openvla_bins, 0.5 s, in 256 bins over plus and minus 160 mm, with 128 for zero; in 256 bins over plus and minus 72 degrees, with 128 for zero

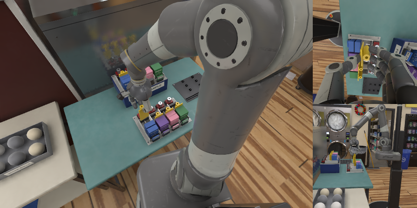R -67 8 737, 1 58 82, -53 -69 49, 23, tips 0 -23 176, 30 19 177, 0 24 179, -30 19 177. Base. Head -14 56. Camera 1704, 0 -56 -83

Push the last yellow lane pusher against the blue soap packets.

136 152 164 128 129 130 14 128 129 128 128 129 128 128 127 127 128 129 128 128 128 128 128 128
